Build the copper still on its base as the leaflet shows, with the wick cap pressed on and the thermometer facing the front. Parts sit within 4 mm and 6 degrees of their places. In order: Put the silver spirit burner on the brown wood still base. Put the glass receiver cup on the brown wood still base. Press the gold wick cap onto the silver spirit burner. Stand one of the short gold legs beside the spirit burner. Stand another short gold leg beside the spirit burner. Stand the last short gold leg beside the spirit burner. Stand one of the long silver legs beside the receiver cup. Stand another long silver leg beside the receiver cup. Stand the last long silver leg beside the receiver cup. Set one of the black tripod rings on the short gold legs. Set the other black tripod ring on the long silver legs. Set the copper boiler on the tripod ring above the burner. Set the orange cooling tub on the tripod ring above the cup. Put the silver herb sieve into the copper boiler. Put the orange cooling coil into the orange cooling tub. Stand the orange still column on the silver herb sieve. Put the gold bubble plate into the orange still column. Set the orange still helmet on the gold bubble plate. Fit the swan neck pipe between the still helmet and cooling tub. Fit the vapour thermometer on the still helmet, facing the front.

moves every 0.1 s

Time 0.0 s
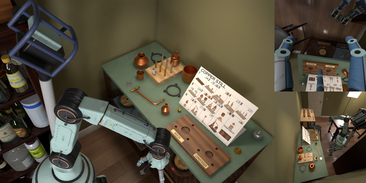C549 R524758362501600499474501597142t500418647i571541647m429541647e443668382

hold
R500496500
R501488500e500489500
R502479500500500499500e500478499
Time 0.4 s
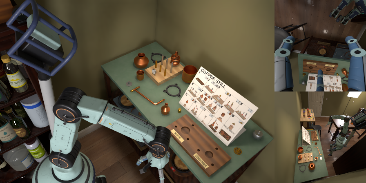C549 R524753362501600499474501597142t500418647i571541647m429541647e443667382

R503476501e501472499
R502481501e502474498
R499487500e503478498
R497496499500500501500
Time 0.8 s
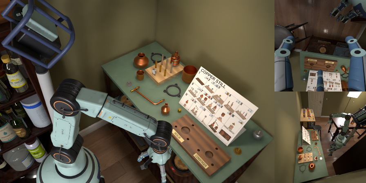C549 R525746362502600500474501597142t500418647i571541647m429541647e443656382

hold
hold
hold
hold
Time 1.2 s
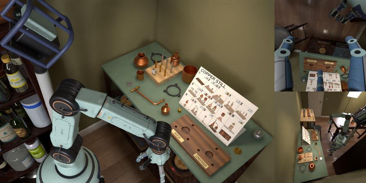C549 R524746362501600500474501597142t500418647i571541647m429541647e444656382

R511506502500498500500t500504500i496498500m504498500
R521512504500496500500t500512500i490494500m510494500
R529518506500494500500i490494500m510494500
R534521507500492500500t500510499i491495499m509495499
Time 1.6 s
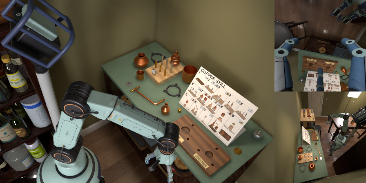C549 R533752364500600500467501594124t500430647i561535647m439535647e452658381

R536523507500491500500t500506500i491495500m509495500
R536522507500491499500t500505500i490495500m510495500
R531519506500493499500t500505500i490494500m510494500
R525515505500495499500t500507500i490494500m510494500
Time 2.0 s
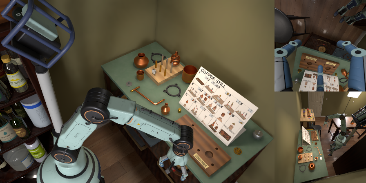C549 R548761367500600499456501590101t500437647i549528647m451528647e467665379

R514509503500497499500t500508500i496498500m504498500
Rt500508500i496498500m504498500
Rt500508500
Rt500499500i495497500m505497500
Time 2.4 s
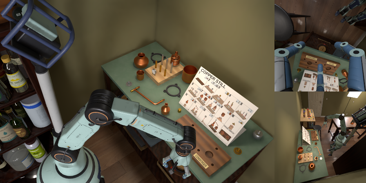C549 R550763367501600499455501589088t500447647i544526647m456526647e470667379

Rt500510499i481489497m519489497
Rt500503500i500499500m500499500
Rt500502500i501501500m499501500 B503499501
Rt500499500i509505501m491505501 B509496505
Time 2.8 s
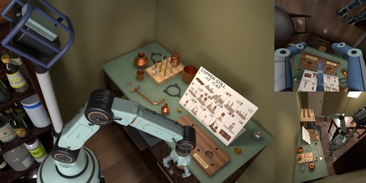C549 R550763368501600499454501589078t500450647i539523647m461523647e470667379

B518493510
B528490515
B536487519
B544484523
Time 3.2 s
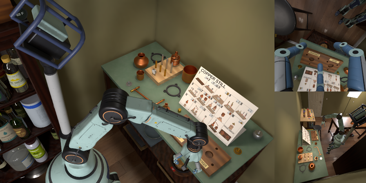C549 R565763373501600499450501587083t500450646i543525647m457525647e482666380

B550481526
R502501500 B556479529
B560478531
B563478533
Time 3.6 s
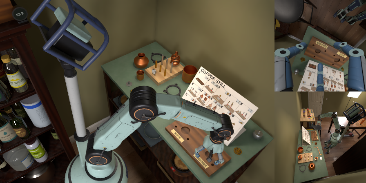C549 R592763383501600500443501582083t500450646i543525647m457525647e508667384

B564477534
B565477534
B563477533
B560478531
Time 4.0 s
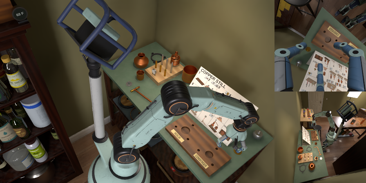C549 R621763399501600500434501576083t500450646i543525647m457525647e537667391

B556480530
B551482527
B545484524
B537486520
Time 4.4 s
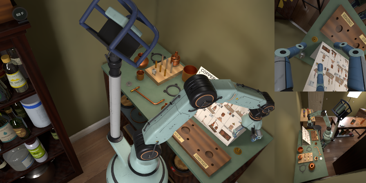C549 R642763413501600500429501570083t500450646i543525647m457525647e560667398

B529489515
B521492511
B511496506
hold
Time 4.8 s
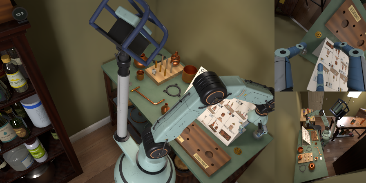C549 R650763419501600500427501568083t500450646i543525647m457525647e570667402

hold
hold
hold
hold
